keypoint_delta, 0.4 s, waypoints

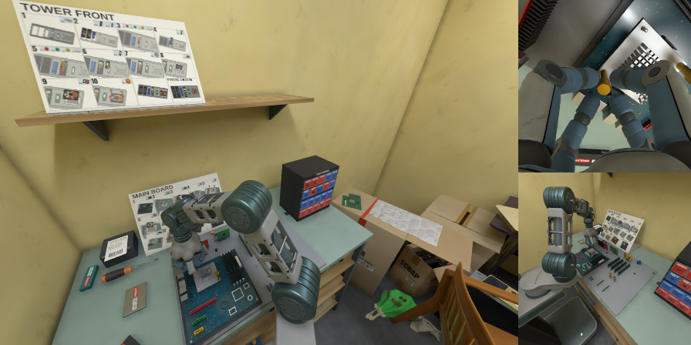R -264 649 422, 0 100 0, 42 0 -91, 24, tips 0 -22 158, 21 0 157, 0 21 157, -21 0 157. Base. Camera 739, 0 48 88, 100 0 0

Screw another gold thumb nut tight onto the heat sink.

R500504500482500492518500508t500501500i500500500m500500500r500500500 B500500500
